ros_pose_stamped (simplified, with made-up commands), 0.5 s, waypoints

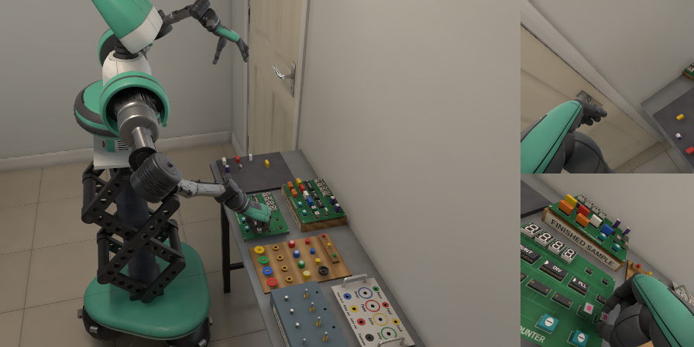R 372 -339 22, 5 1 -100, 100 -6 5, 4, tips 15 33 124, 16 58 125, 7 45 62, -10 43 56, -22 42 51. L 400 201 390, 0 0 -100, -100 0 0, 96, tips 15 12 123, 21 -106 124, 4 -106 125, -13 -107 122, -28 -104 102. Base. Camera 30 -1479 1119, 23 77 -59, 96 -27 2
right_pose: {position: {x: 0.3723, y: -0.3385, z: 0.0224}, orientation: {x: 0.727, y: 0.686, z: 0.020, w: 0.012}}
right_gripper: {position: 0.0036}
right_thumb: {thumb_x: 0.0150, thumb_y: 0.0329, thumb_z: 0.1239}
right_index: {index_x: 0.0161, index_y: 0.0583, index_z: 0.1252}
right_middle: {middle_x: 0.0070, middle_y: 0.0446, middle_z: 0.0625}
right_ring: {ring_x: -0.0103, ring_y: 0.0425, ring_z: 0.0560}
right_little: {little_x: -0.0219, little_y: 0.0418, little_z: 0.0509}
left_pose: {position: {x: 0.4001, y: 0.2008, z: 0.3897}, orientation: {x: 0.707, y: -0.707, z: -0.001, w: 0.001}}
left_gripper: {position: 0.0960}
left_thumb: {thumb_x: 0.0151, thumb_y: 0.0120, thumb_z: 0.1231}
left_index: {index_x: 0.0211, index_y: -0.1057, index_z: 0.1242}
left_middle: {middle_x: 0.0040, middle_y: -0.1062, middle_z: 0.1253}
left_ring: {ring_x: -0.0125, ring_y: -0.1069, ring_z: 0.1216}
left_little: {little_x: -0.0281, little_y: -0.1044, little_z: 0.1022}
base: {forward: 0.0000, left: 0.0000, turn_left: 0.000}

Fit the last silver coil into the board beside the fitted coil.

right_pose: {position: {x: 0.3743, y: -0.3245, z: 0.0348}, orientation: {x: 0.726, y: 0.688, z: 0.020, w: 0.015}}
right_gripper: {position: 0.0093}
right_thumb: {thumb_x: 0.0142, thumb_y: 0.0292, thumb_z: 0.1229}
right_index: {index_x: 0.0153, index_y: 0.0632, index_z: 0.1252}
right_middle: {middle_x: 0.0069, middle_y: 0.0446, middle_z: 0.0624}
right_ring: {ring_x: -0.0106, ring_y: 0.0428, ring_z: 0.0569}
right_little: {little_x: -0.0213, little_y: 0.0409, little_z: 0.0514}
left_pose: {position: {x: 0.3997, y: 0.2010, z: 0.3901}, orientation: {x: 0.707, y: -0.707, z: -0.001, w: 0.000}}
base: {forward: -0.0001, left: 0.0003, turn_left: 0.000}
